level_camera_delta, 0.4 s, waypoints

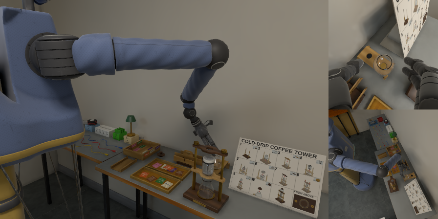R 312 543 1218, 58 81 -2, -4 0 -100, 108, tips 0 -66 177, 15 65 178, -15 65 178. Base. Camera 735, 1 25 97, 100 -2 0

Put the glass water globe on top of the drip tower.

R517595496500500500501t500500500i500500501m500500500 B500500500
